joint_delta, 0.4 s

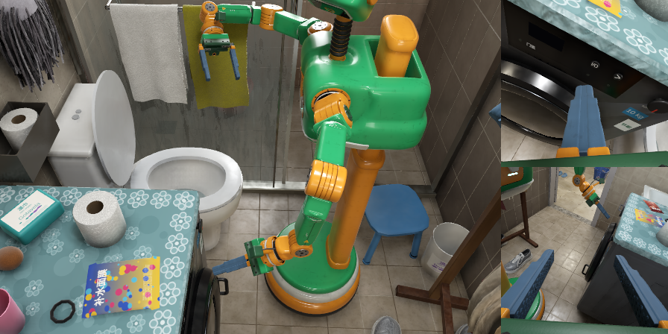R joints 78 52 -67 72 -36 92 -90, 361 -102 1010, -25 88 -41, 93 34 16, 80. L joints 144 74 135 103 106 51 -152, 339 426 805, 85 5 -52, 32 -84 44, 0. Torso joints 738. Camera 240 937 1751, 2 -67 -74, -100 -4 0

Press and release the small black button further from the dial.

L591604585435485317440500
